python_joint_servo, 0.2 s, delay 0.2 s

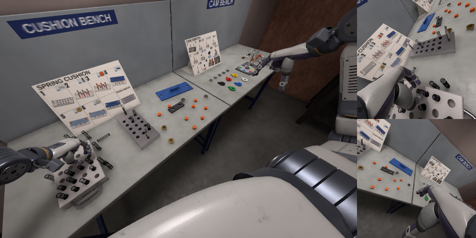R joints -13 69 64 116 83 -106 7, 352 -516 338, 0 0 -100, 100 0 0, 96, tips 15 -12 123, 23 106 124, 6 106 125, -10 41 66, -21 39 60. L joints 32 67 -40 126 60 -62 20, 470 244 106, 0 0 -100, -86 50 0, 25, tips 15 -27 124, 24 -67 125, 6 -67 125, -10 -40 66, -21 -38 59. Torso joints 719. Base. Camera 120 -32 587, 59 -27 -76, -41 -91 0
right.servo_j([-0.234, 1.210, 1.122, 2.019, 1.452, -1.854, 0.125])
right.gripper.move(0.096)
right.move_thumb(0.015, -0.012, 0.123)
right.move_index(0.023, 0.106, 0.124)
right.move_middle(0.006, 0.106, 0.125)
right.move_ring(-0.010, 0.041, 0.066)
right.move_little(-0.021, 0.039, 0.060)
left.servo_j([0.567, 1.172, -0.690, 2.192, 1.041, -1.078, 0.351])
left.gripper.move(0.025)
left.move_thumb(0.015, -0.027, 0.124)
left.move_index(0.024, -0.067, 0.125)
left.move_middle(0.006, -0.067, 0.125)
left.move_ring(-0.010, -0.040, 0.066)
left.move_little(-0.021, -0.038, 0.059)
torso.move(0.719)
base.move(0.000, 0.000, 0.000)

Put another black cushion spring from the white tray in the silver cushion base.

right.servo_j([-0.235, 1.211, 1.123, 2.020, 1.452, -1.855, 0.125])
right.move_ring(-0.010, 0.041, 0.067)
left.servo_j([0.554, 1.182, -0.691, 2.189, 1.041, -1.063, 0.345])
left.move_little(-0.021, -0.039, 0.060)
